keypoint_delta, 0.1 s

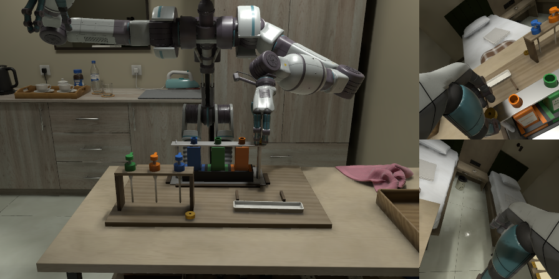R -533 13 1274, 0 100 0, -44 0 -90, 119, tips 21 -14 152, 30 130 154, 6 130 155. L 165 364 1135, 0 100 -2, 2 2 100, 36, tips 24 -29 154, 34 -85 155, 9 -85 155. Base. Camera 535, 0 31 95, 100 0 0

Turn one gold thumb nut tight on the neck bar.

R501500499500500500500500500t500500500m500500500 L502502504500499504500499495t496500500m500500500 B500500500
